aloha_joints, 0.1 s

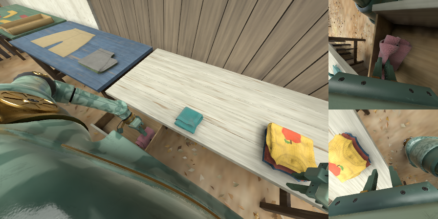R joints 108 78 -121 134 95 -82 7, 355 -327 942, 14 1 -99, -95 27 -13, 32. L joints 35 72 -85 104 120 -35 6, 269 272 743, -1 -62 -78, 1 78 -62, 8. Torso joints 350. Base. Head 32 56. Camera 122 37 1374, 47 30 -83, 53 -85 0
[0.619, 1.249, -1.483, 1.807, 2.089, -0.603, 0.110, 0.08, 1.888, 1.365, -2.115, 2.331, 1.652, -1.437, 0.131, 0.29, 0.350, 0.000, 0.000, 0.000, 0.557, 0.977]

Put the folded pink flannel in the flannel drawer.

[0.561, 1.252, -1.430, 1.736, 2.249, -0.641, -0.063, 0.04, 1.888, 1.365, -2.115, 2.331, 1.652, -1.437, 0.131, 0.29, 0.350, 0.000, 0.000, 0.000, 0.556, 0.977]
